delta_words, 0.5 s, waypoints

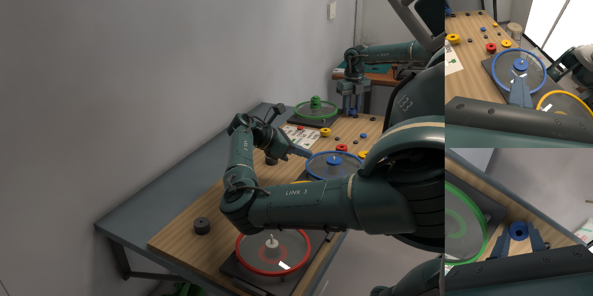R 423 586 1266, -1 100 -1, 98 1 18, 34. L 174 520 869, 83 54 13, 16 0 -99, 0. Base. Camera 1478, -6 48 88, 99 12 0

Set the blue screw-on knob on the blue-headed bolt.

R left 9 up 82 near 24 ccw 14 close 34 L right 0 B500500500
